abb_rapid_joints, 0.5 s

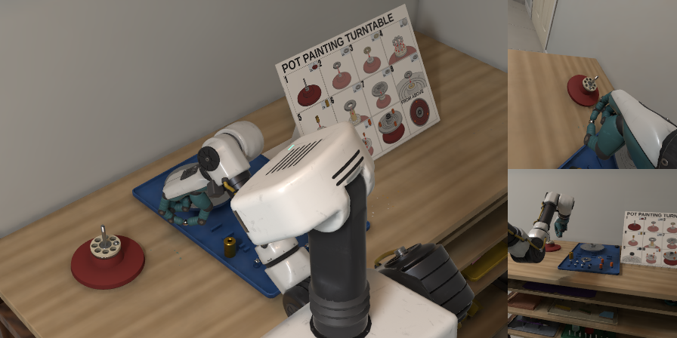R joints 45 9 93 30 -99 -26, 607 -221 852, -1 1 -100, 81 58 0, 1, tips 18 34 106, 19 56 108, 7 45 65, -10 42 58, -21 41 53. Torso joints 245. Base. Camera -365 501 1930, 58 -54 -62, -68 -73 0
MoveAbsJ [44.9,9.0,93.0,29.9,-98.7,-25.7], vmax, fine, tool0;
g_MoveTo 1.3;
Set_thumb [17.7,33.9,106.4];
Set_index [19.2,55.7,108.2];
Set_middle [6.6,44.7,64.9];
Set_ring [-10.0,42.0,58.2];
Set_little [-21.3,40.8,53.1];
Set_torso [245.0];
Set_base [0.0,0.0,0.0];

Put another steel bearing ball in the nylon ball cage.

MoveAbsJ [62.2,-2.5,59.9,18.2,-83.4,-30.6], vmax, fine, tool0;
g_MoveTo 0.0;
Set_thumb [17.9,37.0,105.1];
Set_index [19.6,52.3,106.2];
Set_middle [6.6,44.2,65.3];
Set_ring [-10.1,42.2,57.8];
Set_little [-20.8,40.8,53.1];
Set_base [0.0,0.1,0.0];
